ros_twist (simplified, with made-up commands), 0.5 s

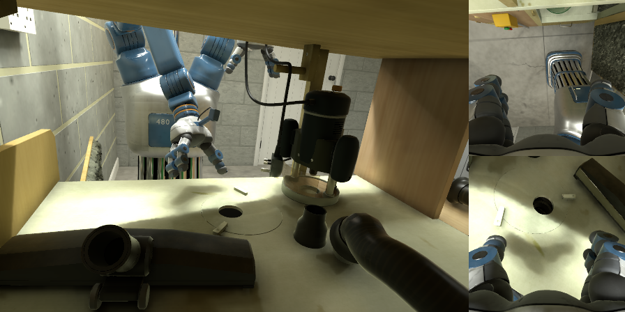R 633 29 86, 64 20 -74, 53 -82 23, 112, tips 0 -68 116, 15 67 117, -15 67 117. L 396 210 303, 0 0 -100, 0 -100 0, 115, tips 0 72 116, 15 -71 117, -15 -71 117. Camera 1201 -71 306, -91 28 -31, 27 96 9

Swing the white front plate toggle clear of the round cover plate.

right_twist: {linear: {x: 0.014, y: 0.014, z: -0.004}, angular: {x: 0.12, y: -0.02, z: -0.13}}
right_gripper: {position: 0.112}
right_thumb: {thumb_x: 0.000, thumb_y: 0.000, thumb_z: 0.000}
right_index: {index_x: 0.000, index_y: 0.000, index_z: 0.000}
right_middle: {middle_x: 0.000, middle_y: 0.000, middle_z: 0.000}
left_twist: {linear: {x: 0.000, y: 0.000, z: 0.000}, angular: {x: 0.00, y: 0.00, z: 0.00}}
left_gripper: {position: 0.115}
left_thumb: {thumb_x: 0.000, thumb_y: 0.000, thumb_z: 0.000}
left_index: {index_x: 0.000, index_y: 0.000, index_z: 0.000}
left_middle: {middle_x: 0.000, middle_y: 0.000, middle_z: 0.000}
